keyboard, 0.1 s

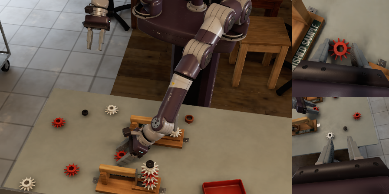R -201 897 1185, -11 72 -68, -99 0 17, 36. L -87 1123 813, -67 74 -5, -7 0 100, 55. Base. Camera 2001, 0 71 71, 100 -1 0

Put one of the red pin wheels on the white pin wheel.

L> r2 x10
